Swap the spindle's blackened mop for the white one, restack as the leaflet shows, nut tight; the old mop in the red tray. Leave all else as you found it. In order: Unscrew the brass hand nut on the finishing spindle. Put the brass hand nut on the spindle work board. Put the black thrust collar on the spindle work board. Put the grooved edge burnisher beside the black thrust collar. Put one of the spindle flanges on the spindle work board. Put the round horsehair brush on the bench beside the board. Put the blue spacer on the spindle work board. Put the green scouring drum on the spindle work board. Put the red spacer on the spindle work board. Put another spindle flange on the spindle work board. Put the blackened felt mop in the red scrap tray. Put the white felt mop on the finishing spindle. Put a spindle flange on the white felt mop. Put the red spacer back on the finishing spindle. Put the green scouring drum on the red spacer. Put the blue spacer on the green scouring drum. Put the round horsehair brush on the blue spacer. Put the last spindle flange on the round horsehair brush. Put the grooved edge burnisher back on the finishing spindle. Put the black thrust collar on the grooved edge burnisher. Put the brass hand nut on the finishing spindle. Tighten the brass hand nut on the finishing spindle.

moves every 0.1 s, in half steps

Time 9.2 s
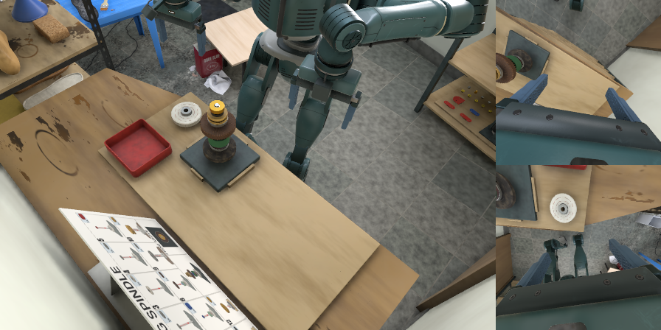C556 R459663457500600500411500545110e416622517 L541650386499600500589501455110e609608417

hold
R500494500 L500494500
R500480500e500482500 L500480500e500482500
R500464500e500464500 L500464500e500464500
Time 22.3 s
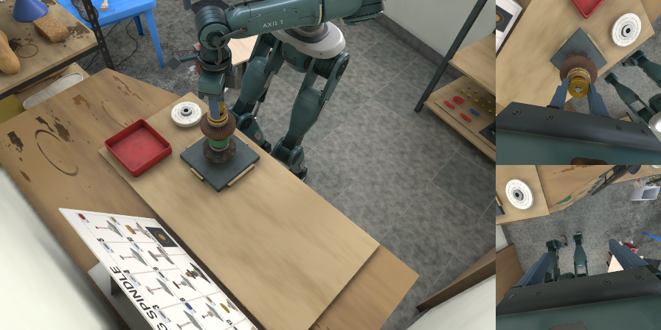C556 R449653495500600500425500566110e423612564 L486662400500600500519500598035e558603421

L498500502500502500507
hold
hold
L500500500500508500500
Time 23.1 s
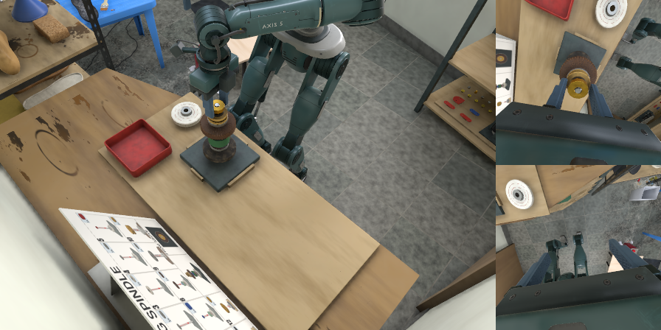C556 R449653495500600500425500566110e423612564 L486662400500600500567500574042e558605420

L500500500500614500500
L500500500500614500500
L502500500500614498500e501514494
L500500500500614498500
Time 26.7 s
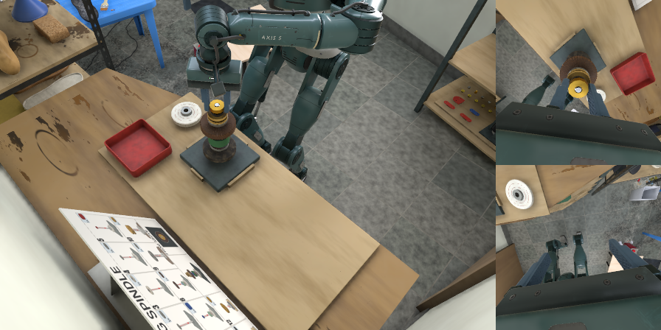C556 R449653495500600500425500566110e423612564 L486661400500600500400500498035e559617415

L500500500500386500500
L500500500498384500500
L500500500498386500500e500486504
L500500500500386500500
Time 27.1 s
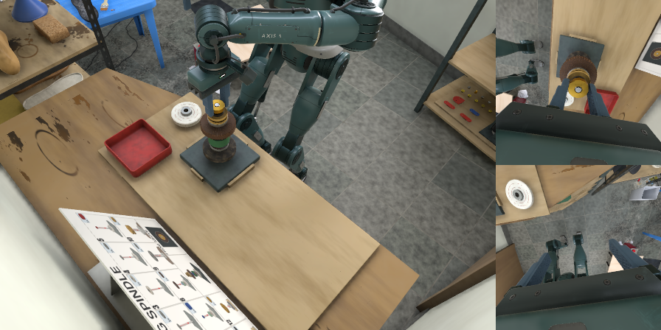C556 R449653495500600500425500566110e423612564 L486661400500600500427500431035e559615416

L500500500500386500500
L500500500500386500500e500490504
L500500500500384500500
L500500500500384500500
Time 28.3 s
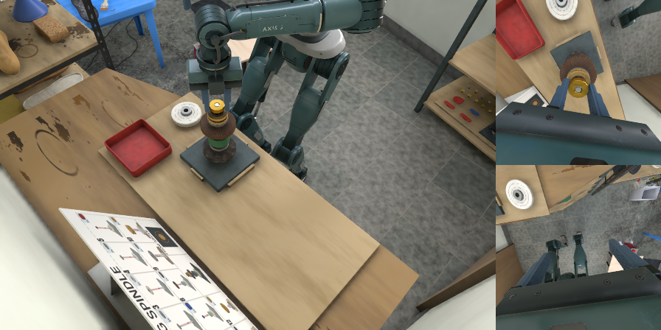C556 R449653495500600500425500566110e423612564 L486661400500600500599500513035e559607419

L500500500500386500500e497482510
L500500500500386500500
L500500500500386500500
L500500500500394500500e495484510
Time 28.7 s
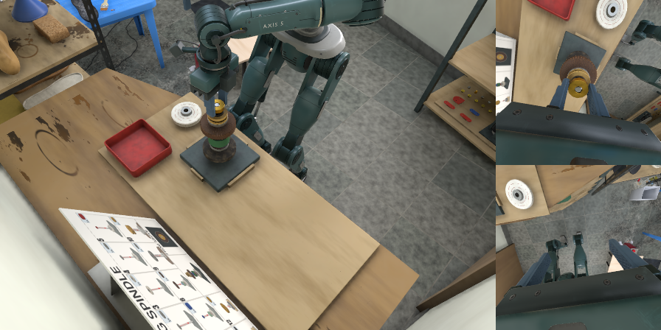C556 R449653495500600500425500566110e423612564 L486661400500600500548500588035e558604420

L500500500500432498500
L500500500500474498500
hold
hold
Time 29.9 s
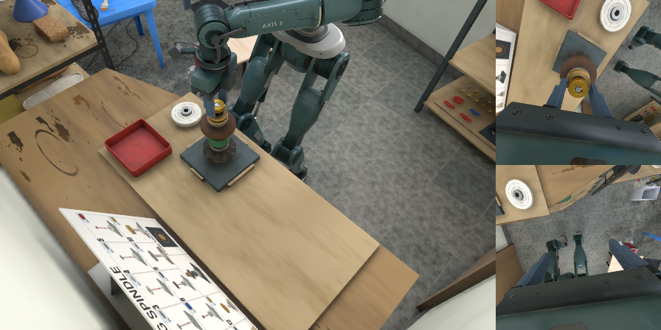C556 R449653495500600500425500566110e423612564 L486661400500600500550500587042e558605420

L500500500500614500500
L500500500500614500500
L500500500500614500500e501514492
L500500500500614500500
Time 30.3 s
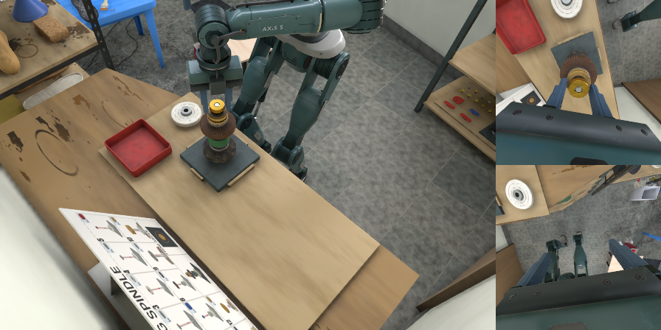C556 R449653495500600500425500566110e423612564 L485661400500600500599500510042e559608419

L500500500500614500500e500510496
L500500500500614498500
L500500500500614498500
L500500500500614500500e501512494
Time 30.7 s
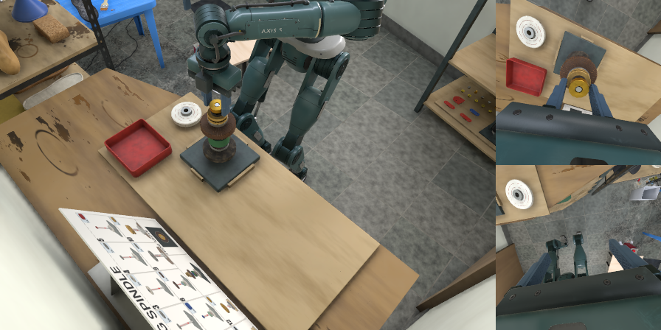C556 R449653495500600500425500566110e423612564 L486661400500600500574500433042e559611417

L500500500500614500500
L500500500500614500500e500508496
L500502500500614500500
L500500500500614500500
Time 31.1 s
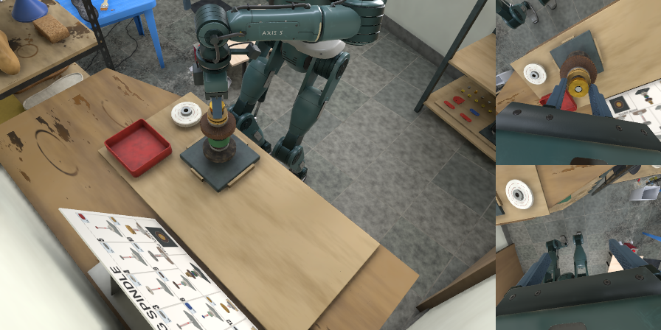C556 R449653495500600500425500566110e423612564 L486661400500600500500500400042e559613416

L500500500500614498500e498510498
L500500500500614500500
L500500500500614500500
L500500500500614500500e500508498
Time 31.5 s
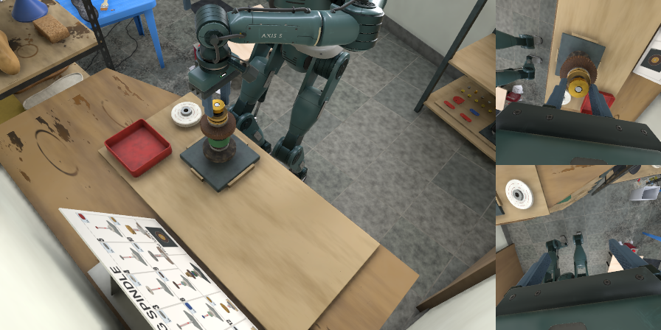C556 R449653495500600500425500566110e423612564 L486661400500600500426500433042e559616415

L500500500500614500500
L500500502500616500500
L500500500500616500500e498506498
L500500500500614500500
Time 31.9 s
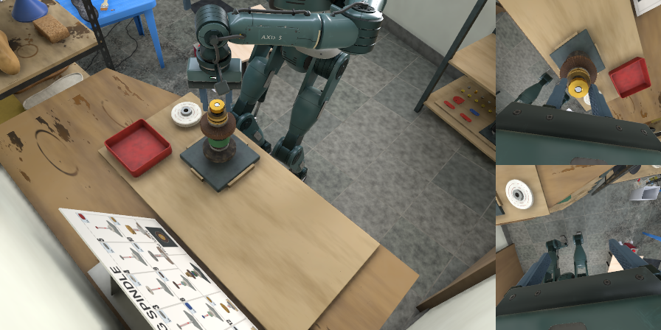C556 R449653495500600500425500566110e423612564 L486661400500600500400500500042e559617415

L500500500500614500500
L500502500500614500500e498506498
L500500498500606500500
L500500500500568500500
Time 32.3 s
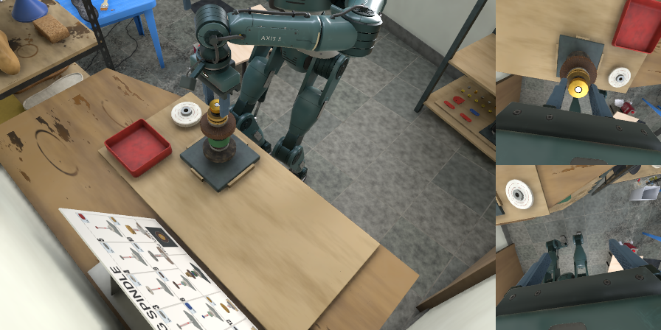C556 R449653495500600500425500566110e423612564 L486661400500600500437500578042e559619415

hold
hold
L500500500500500500487
hold
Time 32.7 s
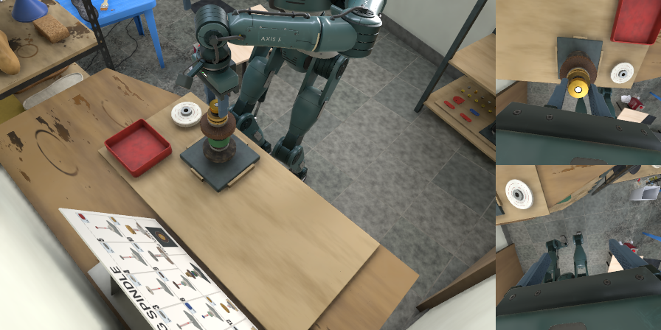C556 R449653495500600500425500566110e423612564 L486661400500600500440500580035e558619414

hold
hold
L500500500500492500500
L500498500500454500500
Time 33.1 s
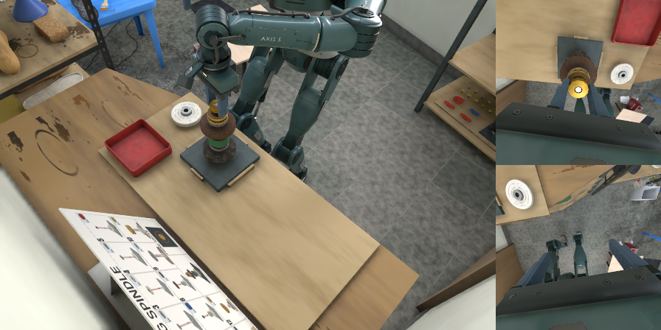C556 R449653495500600500425500566110e423612564 L486661400500600500436500577034e558619414

L500498500500412500500e500490502
L500498500500390500500
L500498500500386500500
L500498500500384500500e500488504
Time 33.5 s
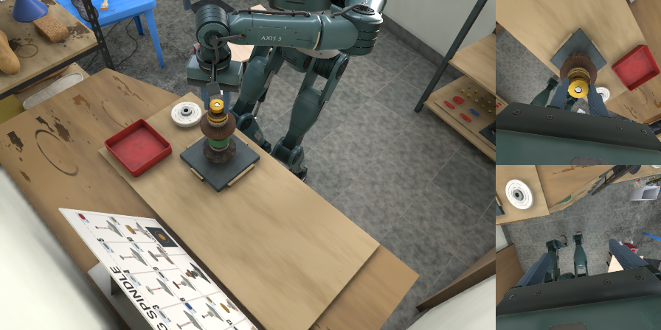C556 R449653495500600500425500566110e423612564 L486661400500600500400500508034e559618415

L500498500498384500500
L500498500498386500500
L500498500500386500500e500488504
L500498500500386500500
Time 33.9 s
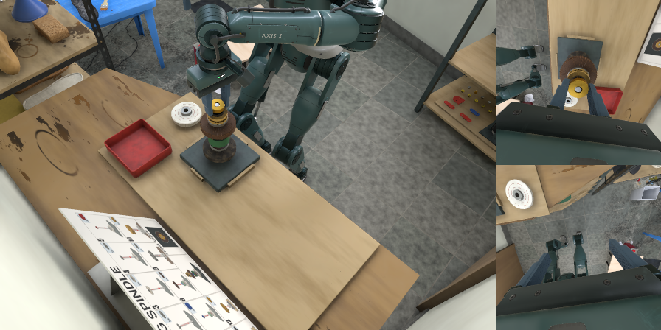C556 R449653495500600500425500566110e423612564 L486661400500600500427500431034e559615415

L500498500500386500500
L500498500500386500500e500488504
L500498500500386500500
L500498500500386500500
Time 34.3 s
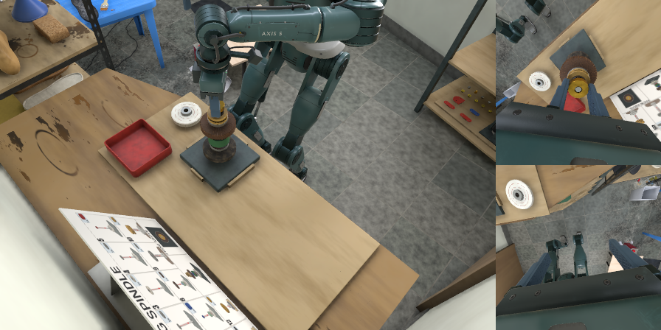C556 R449653495500600500425500566110e423612564 L486661400500600500502500400034e559613416

L500498500500386500500e500488504
L500498500500386500500
L500498500500386500500e499484506
L500498500500384500500
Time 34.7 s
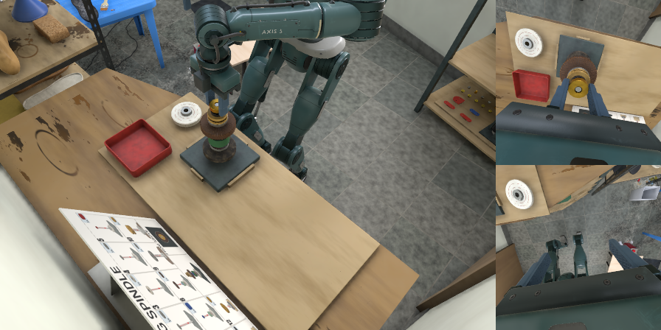C556 R449653495500600500425500566110e423611564 L486661400500600500569500427034e559611417

L500498500498386500500
L500498500498386500500e499486508
L500498500500386500500
L500498500500386500500e497484508
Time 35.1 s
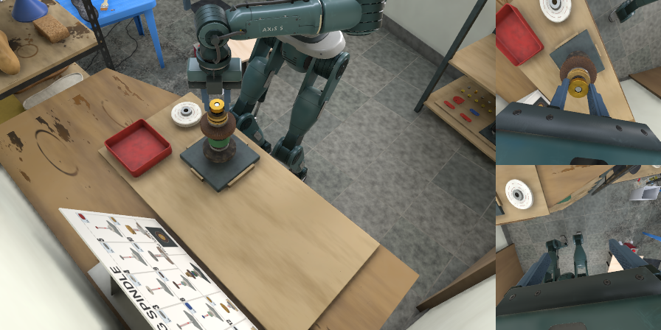C556 R449653495500600500425500566110e423612564 L486661400500600500599500513034e559609418

L500498500500386500500
L500498500498386500500e497482510
L500498500498386500500
L500498500500386500500e497482510
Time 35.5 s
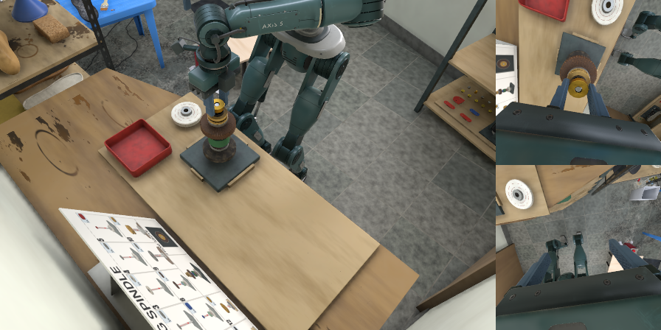C556 R449653495500600500425500566110e423612564 L486661400500600500557500582034e558605420

L500498500500394500500
L500500500500432500500
L500500500500474500500
hold
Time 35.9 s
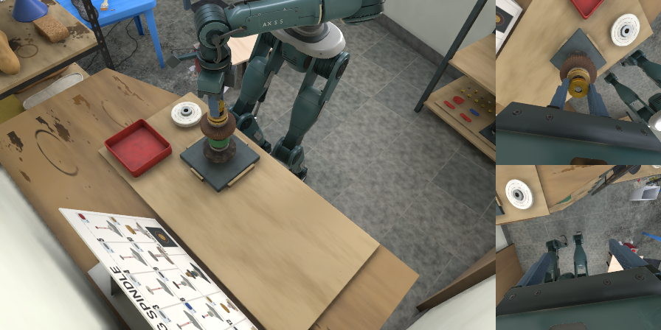C556 R449653495500600500425500566110e423612564 L486661400500600500519500598034e558603421

hold
L500500500500500500510
L500500500500500500507
hold
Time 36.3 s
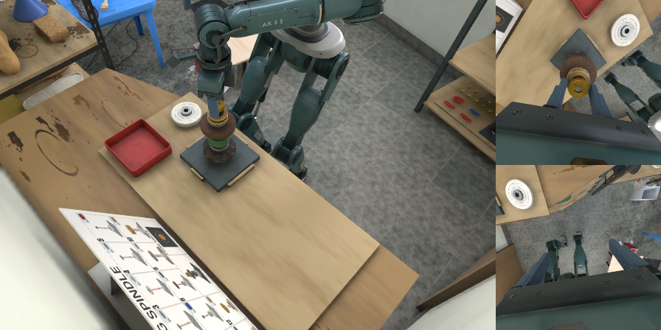C556 R449653495500600500425500566110e423612564 L486661400500600500519500598041e558603421

hold
L500500500500508500500
L500500500500548500500
L500500500500588500500e503510494
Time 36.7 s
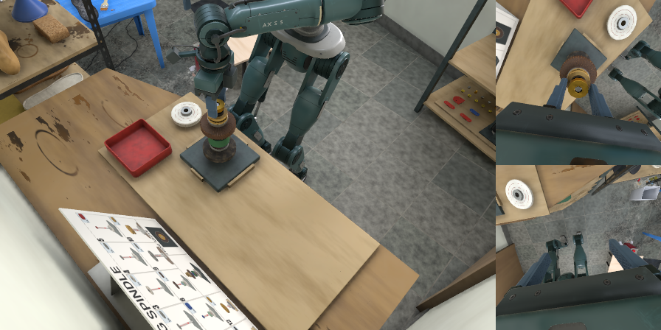C556 R449653495500600500425500566110e423612564 L486661400500600500541500591041e558604421

L500500500500610500500
L500500500500614500500
L500500500500614500500e501512494
L500500500500614500500
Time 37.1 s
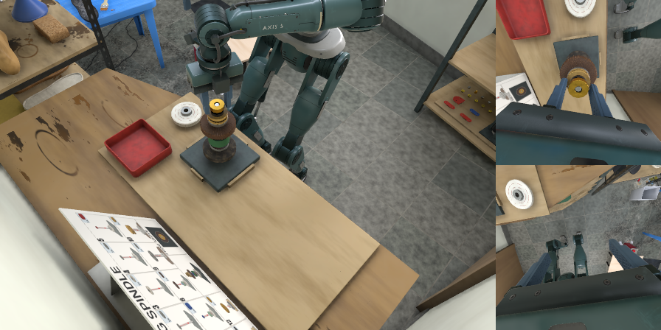C556 R449653495500600500425500566110e423612564 L486661400500600500595500531041e559607419

L500500500500614500500
L500502500500614500500e501510494
L500500500500614500500
L500500502500614498500
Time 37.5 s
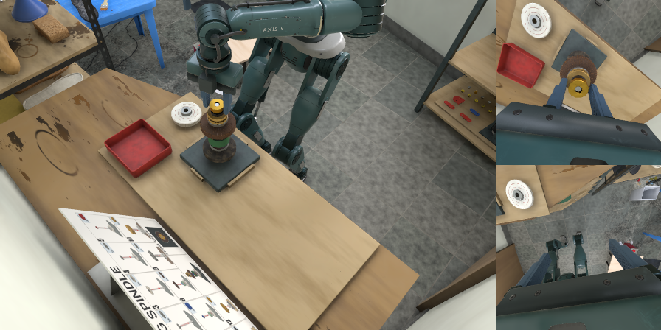C556 R449653495500600500425500566110e423612564 L486661400500600500591500459041e559609418

L500500500500614498500
L500500500500614500500e500510496
L500500500500614500500
L500500500500614500500
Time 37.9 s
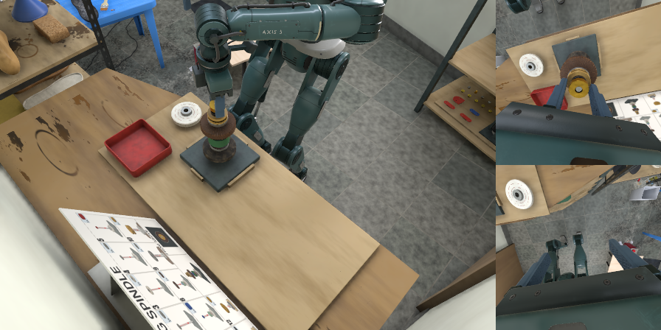C556 R449653495500600500425500566110e423612564 L486661400500600500521500402041e559612417

L500500498500614500500e498508496
L500500498500614500500
L500498500500614500500
L500502502500614500500e498506498
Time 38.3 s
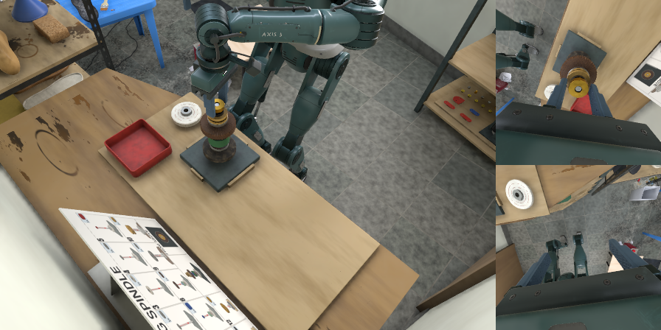C556 R449653495500600500425500566110e423612564 L486661400500600500441500419041e559615416

L500502500500614500500
L500500500500614500500
L500500500500614500500
L500500500500614500500e498506498
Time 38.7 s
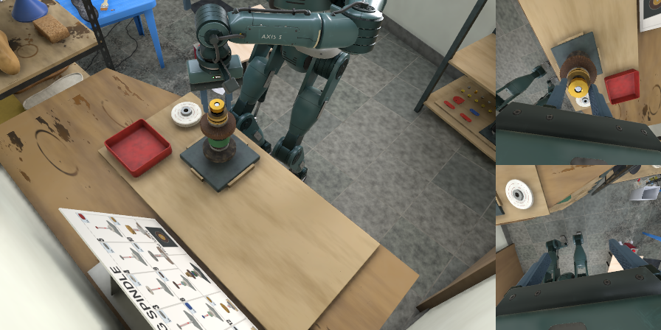C556 R449653495500600500425500566110e423612564 L486661400500600500401500490041e559617415

L500500500500614500500
L500498500500614500500
L500500500500614500500e498504500
L500502500500606500500
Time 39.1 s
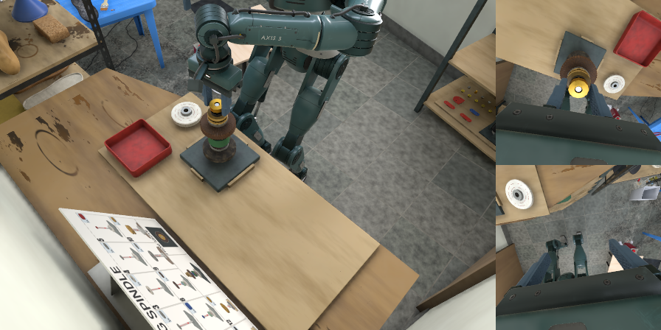C556 R449653495500600500425500566110e423612564 L486661400500600500419500558041e559618415

L500500500500568500500
L500500500500526500500
hold
L500500500500500500487
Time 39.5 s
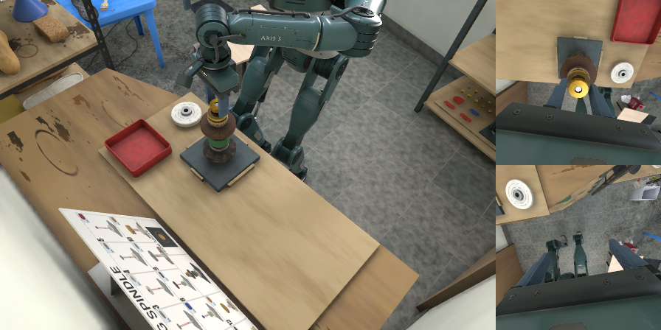C556 R449653495500600500425500566110e423612564 L486661400500600500441500580041e558619415

L500500500
hold
hold
L500500500500492500500
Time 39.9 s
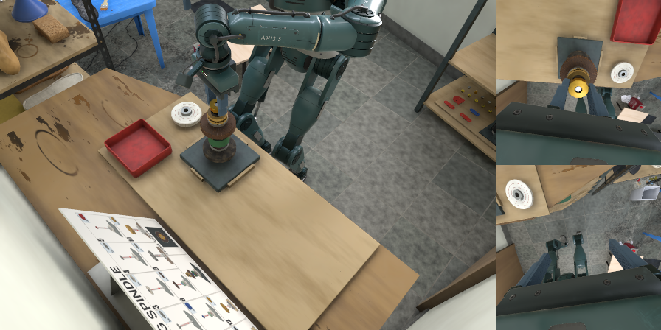C556 R449653495500600500425500566110e423612564 L486661400500600500440500580034e558619415

L500500500500454500500
L500500500500412500500e502490502
L500500500500390500500
L500500500500384500500
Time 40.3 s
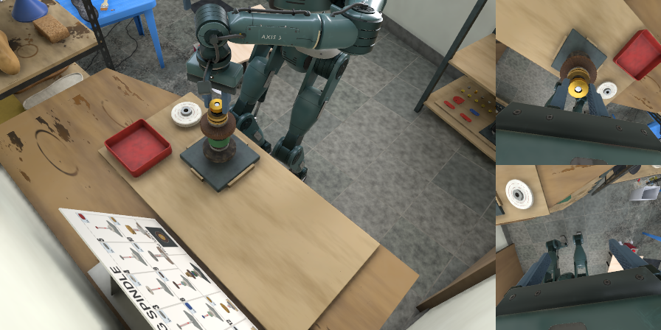C556 R449653495500600500425500566110e423612564 L486661400500600500404500529034e559618415

L500500500500386500500e500490502
L500500500500386500500
L500500500498386500500
L500500500500386500500e500488504
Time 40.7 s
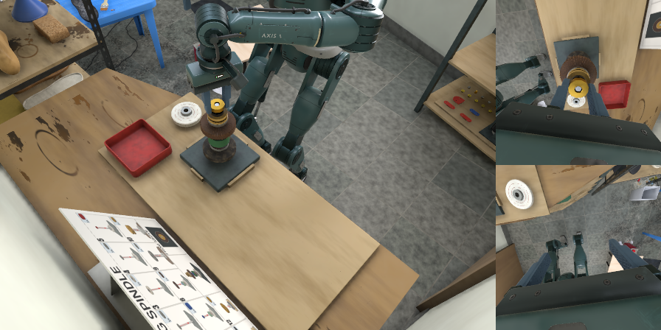C556 R449653495500600500425500566110e423612564 L486661400500600500415500448034e559616415

L500500500500386500500
L500500500500386500500
L500500500500386500500e500488504
L500500500500386500500
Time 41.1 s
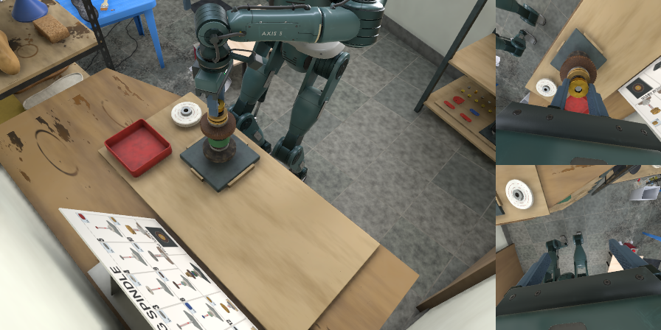C556 R449653495500600500425500566110e423612564 L486661400500600500481500402033e559614416

L500500500500384500500
L500500500500386500500e500490504
L500500500500386500500
L500500500500386500500
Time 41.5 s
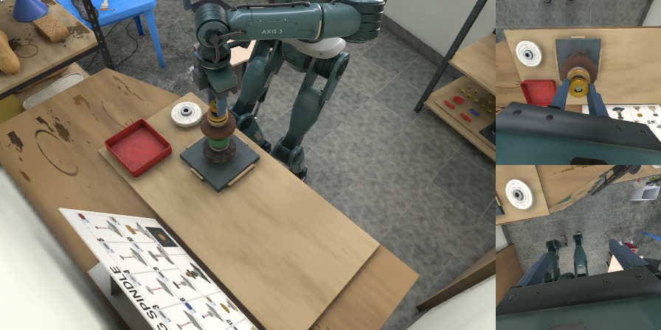C556 R449653495500600500425500566110e423612564 L486660400500600500560500420033e559612417

L500500500500386500500e499486506
L500500500500386500500
L500500500500386500500
L500500502500384500500e499484508
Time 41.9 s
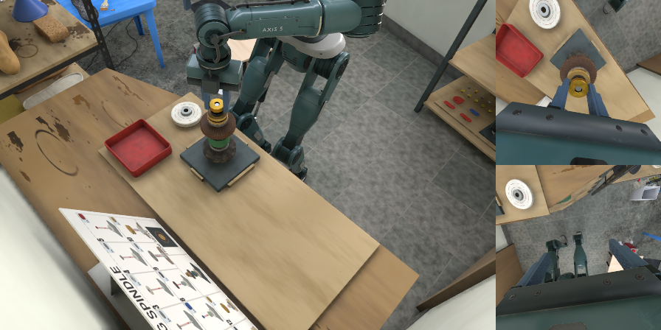C556 R449653495500600500425500566110e423612564 L486660400500600500600500492033e559609418

L500500502500386500500
L500500502500386500500
L500500500500386500500e497484508
L500500500500386500500
